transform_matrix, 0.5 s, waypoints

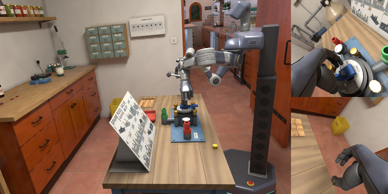R 516 -70 170, 0 0 -100, 86 -51 0, 35, tips 15 22 124, 24 72 126, 6 72 125, -9 40 66, -22 39 60. L 340 388 138, -2 1 -100, 35 -94 -2, 41, tips 15 -19 125, 24 -74 126, 7 -75 126, -10 -40 65, -21 -39 58. Base. Camera -44 1603 659, 45 -83 -34, -89 -44 -10
right matrix: 0.513 0.858 -0.001 0.516 0.858 -0.513 0.001 -0.070 0.000 -0.001 -1.000 0.170; gripper: 0.035; thumb: 0.015 0.022 0.124; index: 0.024 0.072 0.126; middle: 0.006 0.072 0.125; ring: -0.009 0.040 0.066; little: -0.022 0.039 0.060
left matrix: 0.938 0.347 -0.025 0.340 0.347 -0.938 0.015 0.388 -0.018 -0.022 -1.000 0.138; gripper: 0.041; thumb: 0.015 -0.019 0.125; index: 0.024 -0.074 0.126; middle: 0.007 -0.075 0.126; ring: -0.010 -0.040 0.065; little: -0.021 -0.039 0.058
base: 0.000 0.000 0.000

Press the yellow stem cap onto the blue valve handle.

right matrix: 0.513 0.858 0.000 0.516 0.858 -0.513 0.001 -0.070 0.000 -0.001 -1.000 0.170; ring: -0.010 0.040 0.066; little: -0.021 0.039 0.060
left matrix: 0.990 -0.141 -0.020 0.350 -0.140 -0.990 0.013 0.380 -0.021 -0.010 -1.000 0.164; gripper: 0.042; thumb: 0.016 -0.019 0.125; index: 0.024 -0.075 0.126; little: -0.021 -0.039 0.059
